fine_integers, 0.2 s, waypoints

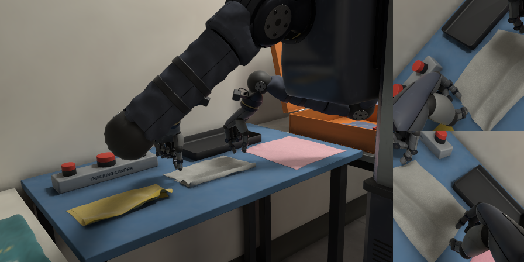R 441 -9 46, -23 1 -97, 93 30 -22, 11, tips 15 29 124, 15 66 125, 6 44 74, -10 40 66, -21 39 60. L 442 215 47, -24 0 -97, -95 21 24, 10, tips 15 -30 125, 15 -66 126, 6 -44 74, -10 -40 66, -21 -39 60. Base. Camera -507 734 441, 82 -51 -26, -54 -84 -6
44149,-894,4645,-17380,-23722,1915,1089,1504,2885,12397,1515,6594,12541,636,4354,7386,-970,4015,6588,-2144,3873,5975,44247,21525,4679,18456,-22954,-2289,1020,1503,-2952,12482,1509,-6565,12560,629,-4378,7417,-973,-4014,6614,-2128,-3895,5955,0,0,0

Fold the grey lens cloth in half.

42236,-82,4204,-17367,-23717,1948,1072,1502,2897,12397,1519,6531,12524,699,4345,7388,-970,4016,6592,-2125,3875,5987,41538,20415,4241,18426,-22940,-2312,1088,1504,-2962,12482,1489,-6507,12543,650,-4382,7392,-980,-3971,6585,-2103,-3928,5925,-3,0,0
